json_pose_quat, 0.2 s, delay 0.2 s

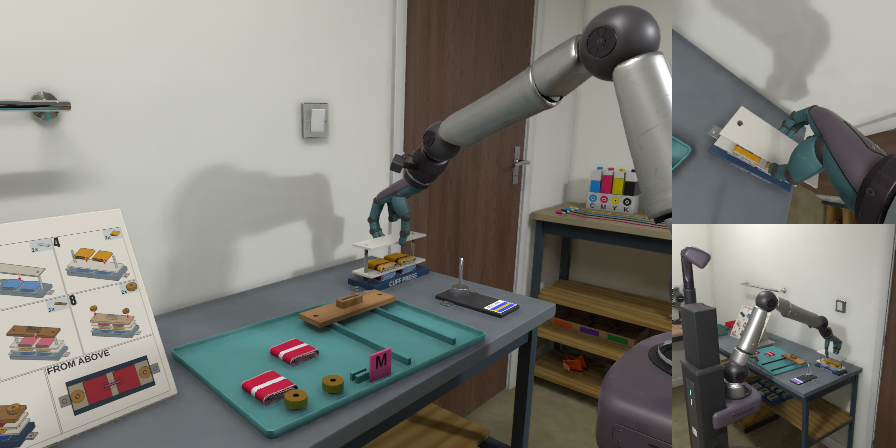R 652 -56 93, 0 0 -100, 100 0 0, 48, tips 15 14 124, 24 77 126, 6 78 125, -10 43 56, -22 41 51. Base. Camera -50 785 355, 70 -68 -21, -70 -72 0
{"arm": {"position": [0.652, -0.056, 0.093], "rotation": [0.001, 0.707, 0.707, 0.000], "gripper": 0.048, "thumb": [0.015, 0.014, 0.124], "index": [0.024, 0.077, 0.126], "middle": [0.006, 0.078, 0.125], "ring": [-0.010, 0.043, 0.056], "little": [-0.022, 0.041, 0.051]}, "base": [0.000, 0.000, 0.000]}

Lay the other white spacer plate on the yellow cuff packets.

{"arm": {"position": [0.651, -0.056, 0.086], "gripper": 0.034, "thumb": [0.016, 0.039, 0.119], "index": [0.023, 0.065, 0.124], "middle": [0.006, 0.066, 0.122], "little": [-0.021, 0.041, 0.052]}}
